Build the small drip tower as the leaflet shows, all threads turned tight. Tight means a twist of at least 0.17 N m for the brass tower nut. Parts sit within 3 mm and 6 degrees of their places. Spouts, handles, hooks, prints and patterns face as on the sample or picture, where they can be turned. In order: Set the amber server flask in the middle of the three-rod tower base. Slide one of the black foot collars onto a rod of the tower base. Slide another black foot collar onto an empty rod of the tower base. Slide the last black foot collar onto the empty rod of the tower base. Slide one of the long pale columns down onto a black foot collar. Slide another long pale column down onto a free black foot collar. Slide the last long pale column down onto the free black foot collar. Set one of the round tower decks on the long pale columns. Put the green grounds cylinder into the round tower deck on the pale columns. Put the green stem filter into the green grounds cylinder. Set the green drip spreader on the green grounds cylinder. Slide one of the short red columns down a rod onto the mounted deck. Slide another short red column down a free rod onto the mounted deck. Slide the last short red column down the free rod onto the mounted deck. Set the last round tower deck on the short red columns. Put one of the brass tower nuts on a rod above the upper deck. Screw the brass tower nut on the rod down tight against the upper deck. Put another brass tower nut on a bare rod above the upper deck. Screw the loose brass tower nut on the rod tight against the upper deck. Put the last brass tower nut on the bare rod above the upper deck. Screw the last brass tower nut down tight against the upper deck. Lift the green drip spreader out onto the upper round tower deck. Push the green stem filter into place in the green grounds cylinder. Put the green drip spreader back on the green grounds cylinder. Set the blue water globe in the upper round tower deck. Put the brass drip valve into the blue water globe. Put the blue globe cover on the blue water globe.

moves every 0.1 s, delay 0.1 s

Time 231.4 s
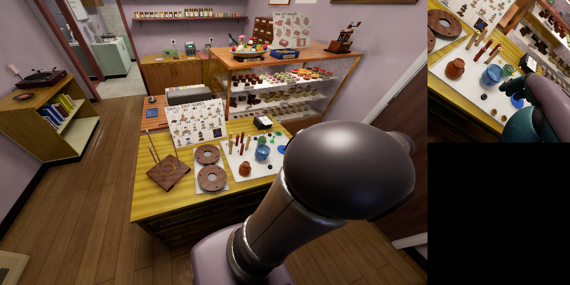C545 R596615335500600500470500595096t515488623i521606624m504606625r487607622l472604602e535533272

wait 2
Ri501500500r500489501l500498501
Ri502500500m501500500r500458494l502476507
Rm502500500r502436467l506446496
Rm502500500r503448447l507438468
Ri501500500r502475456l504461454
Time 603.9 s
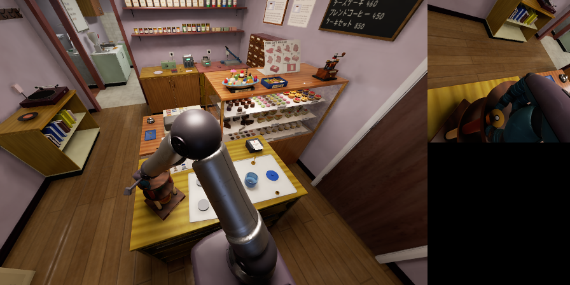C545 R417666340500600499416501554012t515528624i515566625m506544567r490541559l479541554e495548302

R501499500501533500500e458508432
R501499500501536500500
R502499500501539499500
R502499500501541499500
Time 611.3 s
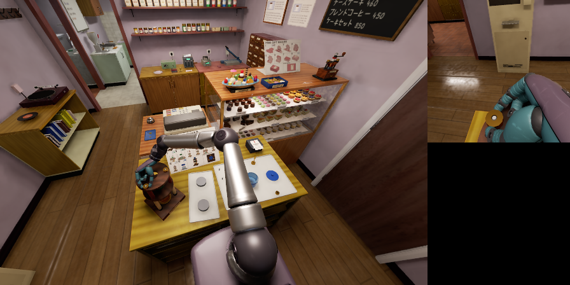C545 R417666340511574434401501485011t515528624i515564625m506544573r490540565l479539558e516598351

Rt505541480i508460477m500500497l501501497
R502499500t505542479i508459477m500500497r500500497
Ri508459477m500500497r500500497l500500498
Rm500500497l500500498
Rm500500497r500500497l500500498
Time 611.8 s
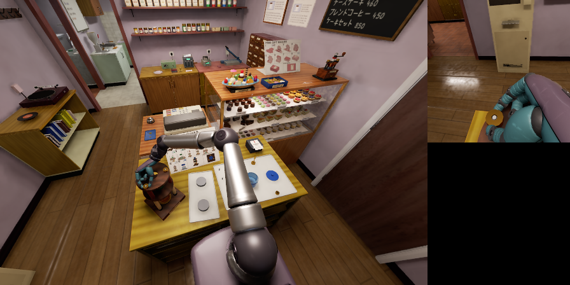C545 R417666340511574434401501485010t515529624i516564625m506544570r490540562l479540556e516598351

hold
Rm500500497r500501497l500501498
R501499500500503501500
R502499500500507501500m500500497r500501498l500501498
R503499500500512500500e518494501
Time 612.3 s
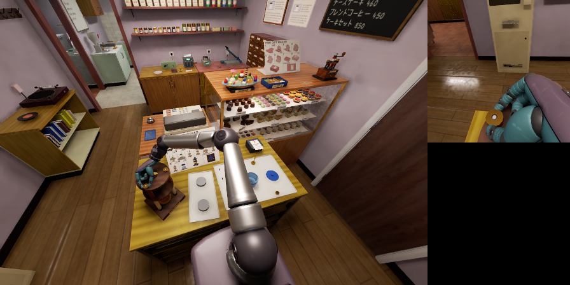C545 R417666341510574434401501485010t515529624i516564625m506544565r490541558l478541553e516598351

R503499500500514500500m500501498r500501498l500501498
R503499500500515500500
R503499500500515500500
R503499500500515500500t506540480i508458476r499502499
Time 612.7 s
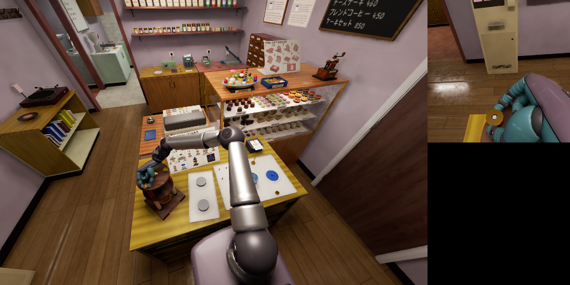C545 R417666341501574433400500500010t514530624i516564625m506545563r490542556l478542551e522596352

R503499500500515500500
R503499500500515500500
R503499500501515500500
R503499499501516501500
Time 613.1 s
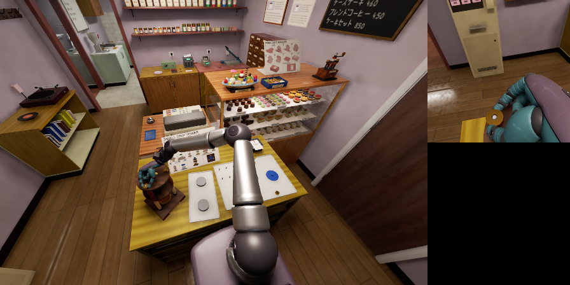C545 R417666341488574434402501519010t514529624i516564625m506545563r490543555l478542550e528591350

R503499499501516501500
R503499500500513501500
R502499500500508500500
hold
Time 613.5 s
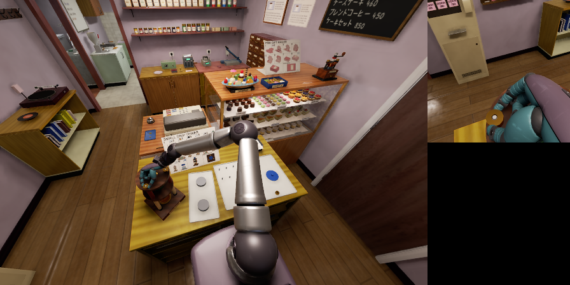C545 R417666341478574437406500534010t514530624i516564625m506545563r490543555l478542550e532588349

hold
Rt508540480
hold
hold
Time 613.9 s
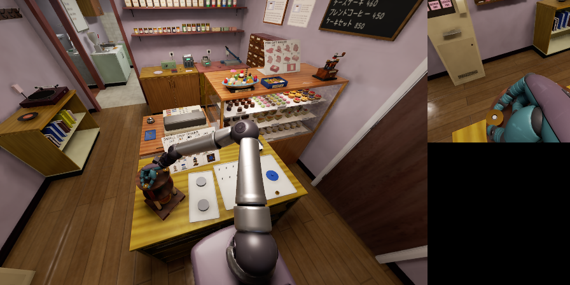C545 R417666341476574438407501536010t514530624i516564625m506545563r490543555l478542550e532587349

R502499500500505500500
R502499499500509500500
R503499499500513500500
R503499499500514501500
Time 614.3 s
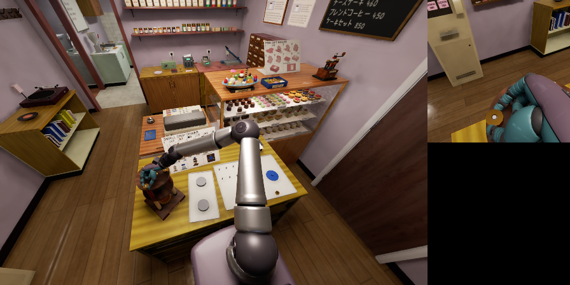C545 R417666341474574438408501540010t515529624i516564625m506545563r490543555l478542550e533586348

R503499499500514501500
R503499499500514500500
R503499499500514500500
R503499499501515500500
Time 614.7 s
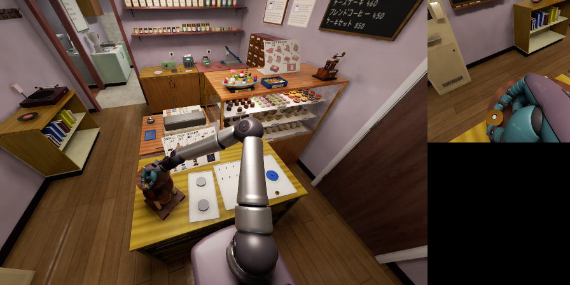C545 R417666340464574443416500554010t514530624i516564626m506545563r490543555l478542550e535583347

R503499499501515500500
R503499499501514500500
R502499499500510500500
hold
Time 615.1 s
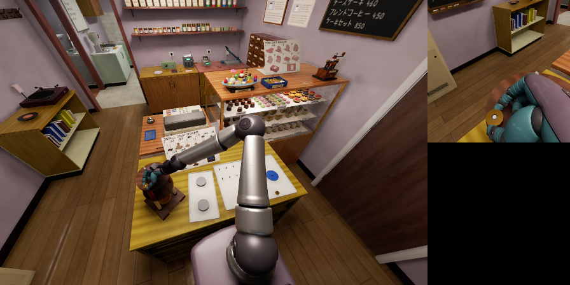C545 R418666340456574450426500567010t514530624i516564626m506545563r490543555l478542550e535579345

hold
hold
R501499500500504500500t509540480
R502499499500507500500
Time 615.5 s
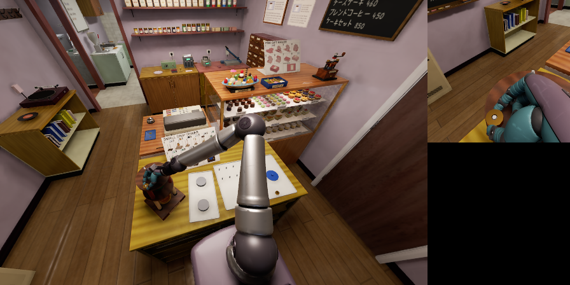C545 R418666340453574452429501570010t514530624i516564626m506545563r490543555l478542550e534578344

R502499499500510501500
R502499499501511501500
R502499499501512500500
R502499499501512500500
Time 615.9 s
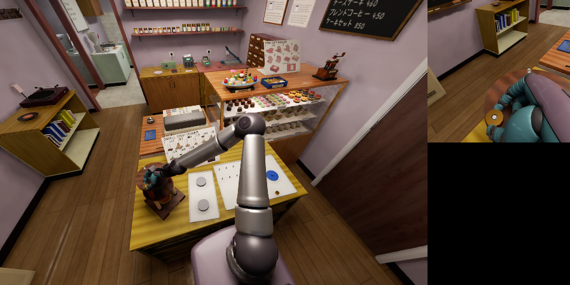C545 R418666340448574457437500577010t514530624i516564626m506545563r490543555l478542550e533575343

R502499499500512500500
R502499499500512500500
hold
hold
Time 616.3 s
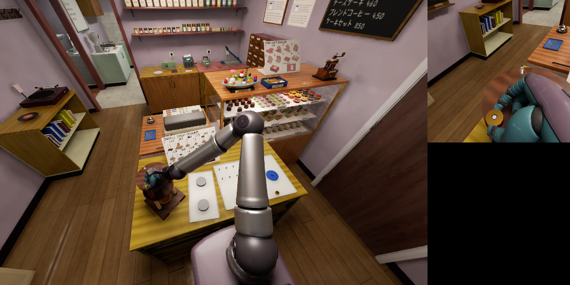C545 R418666340443574464447501585010t513530624i517564626m506545563r490543555l478542550e530572341

Rt512540479i508458476
hold
hold
R501500501500496501500
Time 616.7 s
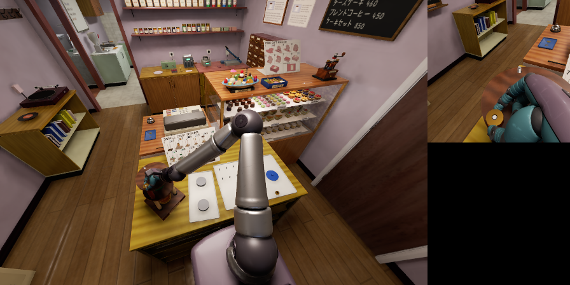C545 R418666340443574465449501586010t513530623i516565626m506545563r490543555l478542550e530572341

R501500501500490501500
R500500502500485501500
R500499502501483500500t509531487i506467485
R500499501500488500500t502511497i502488497
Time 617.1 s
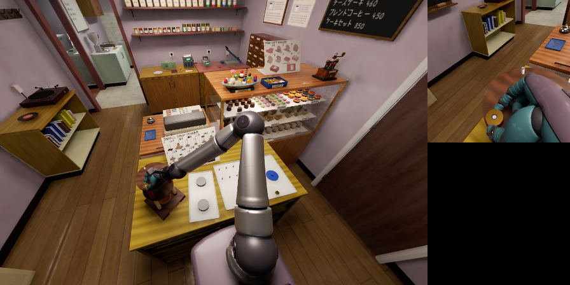C545 R418666340446574460441500581010t515530624i516564625m506545563r490543555l478542550e532575343

Rt498499500i501502500
R501499499500498500500t498498499i501504500
Rt498497499i500506500
Rt499493500i499509500m500499505r500498504l501498504
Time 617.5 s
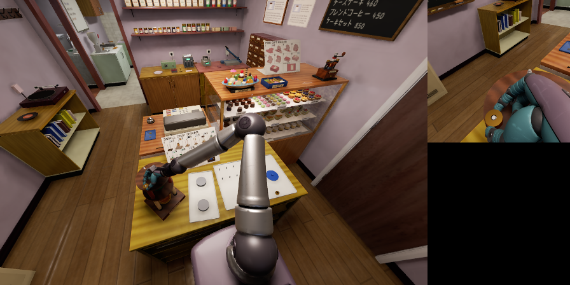C545 R418666341451574455433500574015t515526624i516567625m506545563r490543555l478542550e534577344

Ri499505500m500499506l501497504
Rt500496501m500500506r500498507l500499504
Rt501500501m500500506l500499502
Rm500500505r500500502l500500502
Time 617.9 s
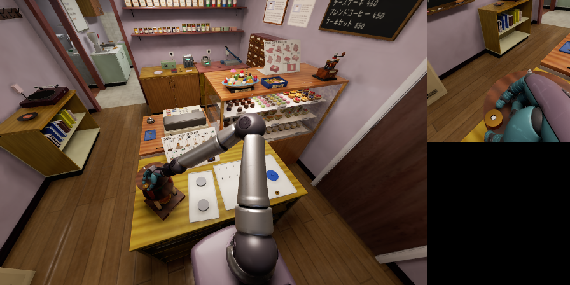C545 R418666341451574455433500574023t514520624i515573625m506544568r490541560l478540554e534577344

Rt501501500m500499504r500500502
Rm500500502r500500502l501500502
hold
Rm500500501r500500502l501500502
Rl500500502
R502496500
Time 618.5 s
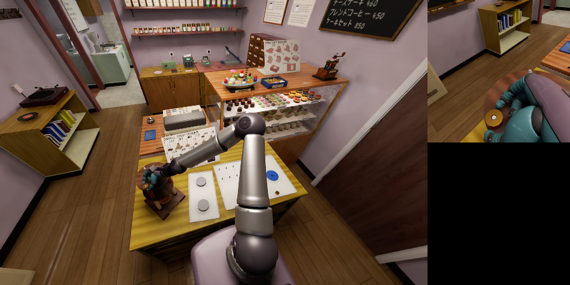C545 R418666340451574455432500574022t515521624i515573625m506543574r490541565l479539558e534577344

R503491501
R506485502501499499500t500501500i500499500l501500501
R510479503501497499500
R519476506503495498500
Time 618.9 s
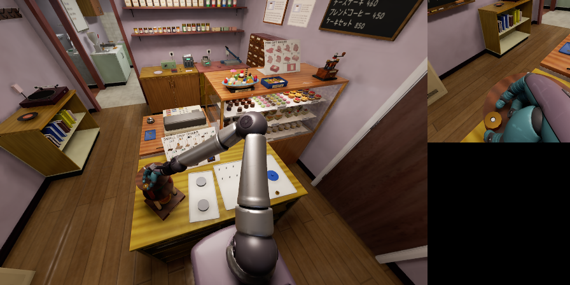C545 R419663341451575455432500573022t515521624i515573625m506543574r490541566l479539559e535575342

R529477508504493497500
R540482510505491495500
R550489511506489494500
R558496512506489494500
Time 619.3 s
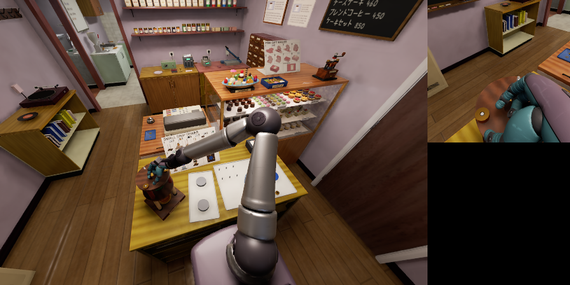C545 R431656345460580455425500566021t515522624i515572625m506543574r490541566l479539560e544566335

R563503512507489495500
R564509512507489495500
R565513510507489495500
R564516509506490495500
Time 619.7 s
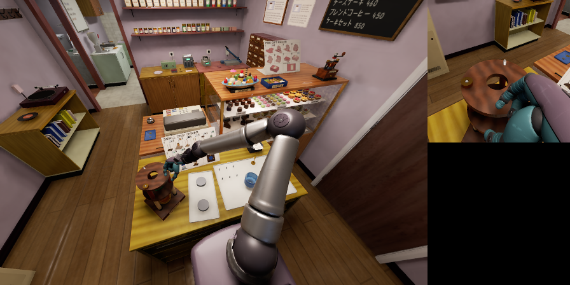C545 R449658348469585457418500558021t515522624i515572625m506543574r490541566l479539560e555566331

R564518508506491496500
R563520508506491496500
R563521507507491496500
R562522507507492496500
